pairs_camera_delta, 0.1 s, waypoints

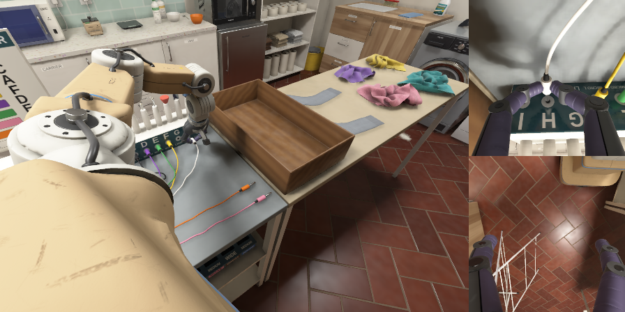R 496 371 101, 0 72 69, -57 -57 59, 126, tips 0 -74 146, 0 74 147. L -158 -62 842, -25 38 89, -83 39 -41, 6, tips 0 11 146, 0 -12 146. Base. Head 55 44. Camera 590, 0 -72 -70

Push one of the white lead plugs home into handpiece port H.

R: position x=+0 y=+0 z=+0 rotation rx=+0.1 ry=+0.0 rz=+0.0 thumb thumb_x=+0 thumb_y=+0 thumb_z=+0 | L: position x=-4 y=-5 z=+5 rotation rx=+0.0 ry=+0.3 rz=+0.9 grip=-6 thumb thumb_x=+0 thumb_y=-13 thumb_z=-7 index index_x=+0 index_y=+18 index_z=-8 | base forward=+0 left=+0 turn_left=+0.0 | head pan=-0.1 tilt=+0.0
